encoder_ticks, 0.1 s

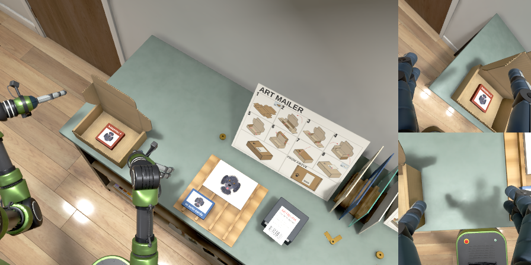R joints -33 15 110 21 -82 117, 547 92 938, 46 1 -89, 2 -100 -1, 115, tips 0 -66 145, 12 65 147, -12 66 147. L joints 58 11 116 73 -92 88, 498 542 1020, 73 14 -67, 51 -76 40, 126, tips 0 75 145, 12 -74 146, -12 -74 146. Torso joints 583. Base. Camera 227 -335 2207, 36 26 -90, 58 -81 0
1671,2213,3304,2290,1120,3383,115,0,-66,145,12,65,147,-12,66,147,2703,2176,3372,2874,1001,3051,126,0,75,145,12,-74,146,-12,-74,146,583,0,0,2048

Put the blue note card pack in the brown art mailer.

1755,2150,3388,2334,1083,3318,115,0,-66,145,12,65,147,-12,66,147,2703,2176,3372,2873,1001,3051,126,0,75,145,12,-74,147,-12,-73,146,583,0,0,2048
